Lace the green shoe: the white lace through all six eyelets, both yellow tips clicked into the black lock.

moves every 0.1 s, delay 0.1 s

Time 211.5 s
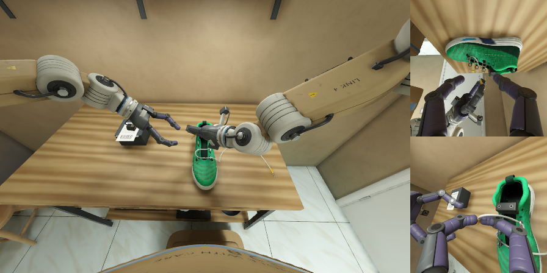C549 R492591334440555559577560522002t500491629i500509630e578514299 L475589331572569500499501600055t500536646i500465646e388525287 E500548

R511495502518479477500e508492496 L501498499
R510496502517479478500e509496497
R509497503515481480500e509498498 L503499499503498502500e503495501
R509498504512483484500e505496497 L505499500506496504500
R509499507508488489500e505498498 L509500500510492508500
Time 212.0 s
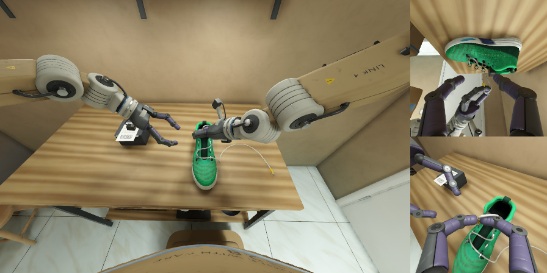C549 R497589336443562554575513565002t500491629i500509630e582510297 L475589331571570502498499600055t500536646i500465646e388524287 E500548

R508501510505493493500 L512501501515489511500
R508503511 L514500501517487512500
R507503511e508513504 L514500501517487511500
R505502508e509513504 L511500501514490508500
R503500504e506511503 L507499500509494505500
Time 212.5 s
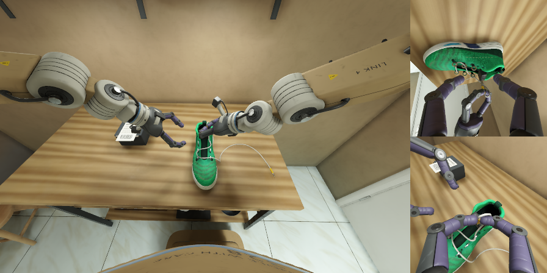C549 R501591341444564553567498574002t500491629i500509630e586512297 L480590333554577534482472594055t500536646i500465646e394517289 E500548

R501500501501500500500e504505501
hold
L500499499
hold
hold
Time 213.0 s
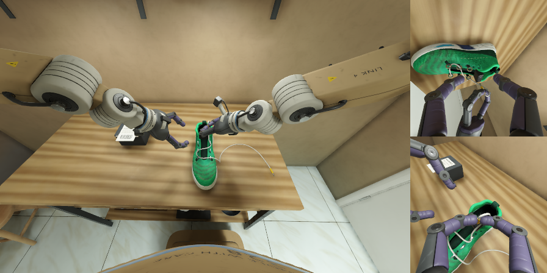C549 R502592343444563553567498574002t500491629i500509630e587514297 L482590333549576542478464591055t500536646i500465646e398515291 E500548

Lt500506502i500494502
Lt500514503i500482503
Lt500530502i500471502
Lt500530499i500469498
Lt500523497i500477497
Lt500512497
